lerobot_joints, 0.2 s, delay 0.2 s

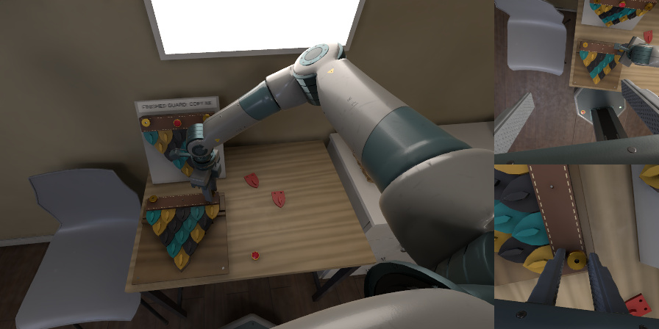R joints 86 17 -122 90 -95 57 -159, 592 -76 71, 0 0 -100, 81 -59 0, 34. L joints 143 20 -124 71 -42 98 -141, 611 170 690, 0 0 -100, 0 -100 0, 128. Torso joints 829. Base. Head -21 50. Camera 129 -28 769, 59 -24 -77, -37 -93 0
{"right_j1.pos": 86.3, "right_j2.pos": 17.1, "right_j3.pos": -122.3, "right_j4.pos": 90.1, "right_j5.pos": -94.6, "right_j6.pos": 56.7, "right_j7.pos": -158.5, "right_grip.pos": 26, "left_j1.pos": 142.7, "left_j2.pos": 20.1, "left_j3.pos": -123.9, "left_j4.pos": 70.9, "left_j5.pos": -41.5, "left_j6.pos": 97.9, "left_j7.pos": -140.9, "left_grip.pos": 100, "t1.pos": 828.6, "forward.pos": 0.0, "left.pos": 0.0, "turn_left.pos": 0.0, "pan.pos": -21.5, "tilt.pos": 50.0}

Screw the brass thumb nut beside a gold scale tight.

{"right_j1.pos": 86.3, "right_j2.pos": 17.0, "right_j3.pos": -122.3, "right_j4.pos": 90.0, "right_j5.pos": -94.5, "right_j6.pos": 56.7, "right_j7.pos": -161.5, "right_grip.pos": 0, "left_j1.pos": 142.7, "left_j2.pos": 20.1, "left_j3.pos": -123.9, "left_j4.pos": 70.9, "left_j5.pos": -41.5, "left_j6.pos": 97.9, "left_j7.pos": -140.9, "left_grip.pos": 100, "t1.pos": 828.6, "forward.pos": 0.1, "left.pos": 0.0, "turn_left.pos": 0.0, "pan.pos": -21.5, "tilt.pos": 50.0}
